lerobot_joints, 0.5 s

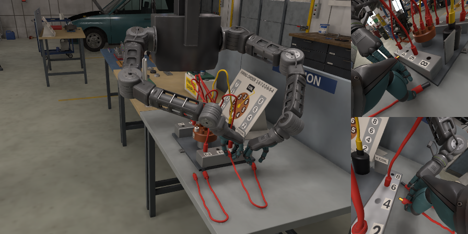R joints 67 15 -86 71 -80 54 141, 511 73 890, -15 1 -99, 6 100 0, 10, tips 15 36 124, 20 61 126, 4 61 125, -13 57 122. L joints 78 36 -110 68 -46 65 89, 516 190 851, -14 4 -99, 29 96 0, 28, tips 15 -25 124, 21 -68 125, 4 -69 125, -12 -68 122. Torso joints 403. Base. Camera 1510 -372 1500, -90 20 -39, 20 98 2
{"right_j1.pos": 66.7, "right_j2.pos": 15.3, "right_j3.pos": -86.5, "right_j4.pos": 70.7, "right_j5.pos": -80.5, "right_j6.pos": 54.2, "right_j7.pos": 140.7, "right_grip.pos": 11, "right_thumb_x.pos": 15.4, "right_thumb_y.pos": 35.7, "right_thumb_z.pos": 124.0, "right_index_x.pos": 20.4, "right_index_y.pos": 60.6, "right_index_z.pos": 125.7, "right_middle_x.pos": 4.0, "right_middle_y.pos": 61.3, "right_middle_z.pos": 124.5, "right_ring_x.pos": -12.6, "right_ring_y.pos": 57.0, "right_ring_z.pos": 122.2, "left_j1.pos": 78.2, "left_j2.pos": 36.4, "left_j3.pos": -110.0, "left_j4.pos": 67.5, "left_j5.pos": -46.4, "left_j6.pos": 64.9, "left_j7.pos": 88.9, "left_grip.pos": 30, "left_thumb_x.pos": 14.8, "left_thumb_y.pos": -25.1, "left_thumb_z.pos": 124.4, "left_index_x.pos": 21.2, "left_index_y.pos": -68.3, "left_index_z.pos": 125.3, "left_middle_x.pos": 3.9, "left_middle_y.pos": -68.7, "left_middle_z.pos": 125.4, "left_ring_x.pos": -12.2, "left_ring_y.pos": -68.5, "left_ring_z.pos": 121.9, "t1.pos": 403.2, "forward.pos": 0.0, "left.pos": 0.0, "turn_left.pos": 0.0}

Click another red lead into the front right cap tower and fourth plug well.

{"right_j1.pos": 66.7, "right_j2.pos": 15.3, "right_j3.pos": -86.5, "right_j4.pos": 70.7, "right_j5.pos": -80.5, "right_j6.pos": 54.1, "right_j7.pos": 140.8, "right_grip.pos": 0, "right_thumb_x.pos": 17.4, "right_thumb_y.pos": 57.8, "right_thumb_z.pos": 115.3, "right_index_x.pos": 20.1, "right_index_y.pos": 46.5, "right_index_z.pos": 120.7, "right_middle_x.pos": 4.2, "right_middle_y.pos": 56.4, "right_middle_z.pos": 122.6, "right_ring_x.pos": -12.4, "right_ring_y.pos": 55.3, "right_ring_z.pos": 121.5, "left_j1.pos": 74.9, "left_j2.pos": 34.8, "left_j3.pos": -110.1, "left_j4.pos": 64.4, "left_j5.pos": -46.8, "left_j6.pos": 63.3, "left_j7.pos": 86.6, "left_grip.pos": 30, "left_thumb_x.pos": 14.9, "left_thumb_y.pos": -24.6, "left_thumb_z.pos": 124.1, "left_index_x.pos": 21.2, "left_index_y.pos": -68.4, "left_index_z.pos": 125.3, "left_middle_x.pos": 3.9, "left_middle_y.pos": -69.3, "left_middle_z.pos": 125.5, "left_ring_x.pos": -12.1, "left_ring_y.pos": -68.4, "left_ring_z.pos": 121.9, "t1.pos": 403.2, "forward.pos": 0.0, "left.pos": -0.1, "turn_left.pos": 0.0}
